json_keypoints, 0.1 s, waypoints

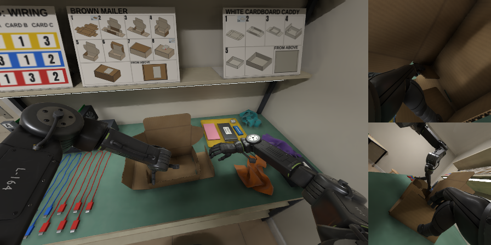R 479 -231 67, 4 57 -82, 5 82 57, 48, tips 13 9 104, 18 70 105, 3 70 105, -11 70 102, -23 72 92. L 452 100 61, -21 34 -92, -97 -19 16, 81, tips 13 30 90, 20 -109 91, 2 -109 92, -11 -110 89, -25 -103 72. Base. Head -8 40. Camera 136 -14 629, 75 -11 -65, -14 -99 0
{"right": {"points": [475.1, -299.7, 165.8, 477.6, -259.2, 47.8, 481.1, -203.2, 87.0], "thumb": [12.8, 8.8, 104.2], "index": [17.6, 70.1, 105.3], "middle": [3.3, 69.6, 104.9], "ring": [-10.5, 69.6, 101.9], "little": [-23.3, 71.9, 91.7]}, "left": {"points": [478.1, 59.7, 171.0, 403.7, 91.0, 68.9, 501.2, 109.9, 53.2], "thumb": [12.5, 30.4, 89.7], "index": [20.0, -109.0, 91.1], "middle": [1.6, -109.3, 92.4], "ring": [-10.8, -109.8, 89.5], "little": [-25.2, -103.1, 72.5]}, "base": [0.0, 0.0, 0.000], "head": [-0.145, 0.703]}

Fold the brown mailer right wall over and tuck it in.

{"right": {"points": [475.5, -233.5, 182.5, 477.8, -186.6, 67.3, 481.3, -134.4, 107.5], "thumb": [12.9, 9.6, 104.6], "index": [17.6, 65.8, 105.3], "middle": [3.3, 70.5, 105.1], "ring": [-10.6, 70.2, 101.9], "little": [-23.5, 71.5, 91.5]}, "left": {"points": [478.0, 59.6, 168.8, 403.3, 91.1, 67.1, 500.8, 110.0, 51.1], "thumb": [15.4, 28.4, 91.9], "index": [8.5, -105.0, 92.2], "middle": [13.7, -107.3, 92.5], "ring": [-10.7, -110.0, 89.4], "little": [-25.5, -104.1, 70.7]}, "base": [-0.1, -0.1, 0.000]}
